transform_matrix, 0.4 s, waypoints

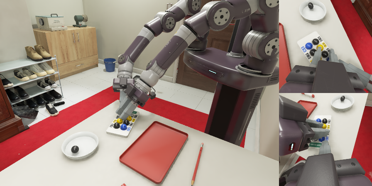R 568 24 808, 30 71 -64, 92 -39 0, 0. L 589 84 810, 66 9 -74, 12 -99 0, 29. Camera 738 619 1193, -34 -82 -46, -93 37 3
right matrix: 0.250 0.921 0.298 0.568 0.589 -0.389 0.709 0.024 0.769 -0.002 -0.639 0.808; gripper: 0.000
left matrix: 0.738 0.124 0.663 0.589 0.089 -0.992 0.086 0.084 0.669 -0.004 -0.743 0.810; gripper: 0.029

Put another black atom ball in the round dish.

right matrix: 0.254 0.922 0.294 0.567 0.592 -0.388 0.706 0.025 0.765 -0.005 -0.644 0.805
left matrix: 0.738 0.124 0.663 0.589 0.089 -0.992 0.086 0.085 0.668 -0.004 -0.744 0.809; gripper: 0.024
